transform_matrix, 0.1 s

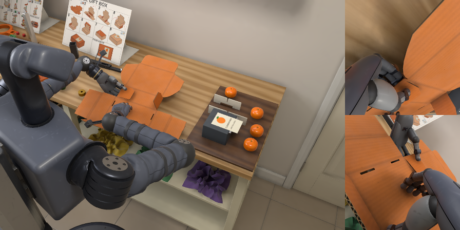R 452 177 822, 35 8 -93, 68 67 31, 73, tips 15 2 124, 21 90 125, 4 90 125, -12 90 122, -28 92 108. L 575 284 860, 12 -99 -3, -33 -7 94, 2, tips 16 -41 122, 20 -58 125, 4 -58 124, -12 -58 121, -28 -57 109. Base. Camera -170 -604 1815, 56 45 -70, 64 -77 2
right matrix: -0.647 0.675 0.355 0.452 0.740 0.668 0.078 0.177 -0.184 0.313 -0.932 0.822; gripper: 0.073; thumb: 0.015 0.002 0.124; index: 0.021 0.090 0.125; middle: 0.004 0.090 0.125; ring: -0.012 0.090 0.122; little: -0.028 0.092 0.108
left matrix: 0.937 -0.329 0.118 0.575 0.100 -0.072 -0.992 0.284 0.335 0.942 -0.034 0.860; gripper: 0.002; thumb: 0.016 -0.041 0.122; index: 0.020 -0.058 0.125; middle: 0.004 -0.058 0.124; ring: -0.012 -0.058 0.121; little: -0.028 -0.057 0.109
base: 0.000 0.000 0.000

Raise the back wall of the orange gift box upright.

right matrix: -0.643 0.686 0.340 0.459 0.745 0.664 0.070 0.174 -0.178 0.298 -0.938 0.811; gripper: 0.058; thumb: 0.015 0.009 0.125; middle: 0.003 0.090 0.126
left matrix: 0.912 -0.397 0.103 0.576 0.082 -0.071 -0.994 0.285 0.402 0.915 -0.032 0.864; gripper: 0.000; thumb: 0.016 -0.046 0.120; index: 0.020 -0.053 0.123; middle: 0.004 -0.055 0.123; ring: -0.012 -0.057 0.121; little: -0.028 -0.056 0.109
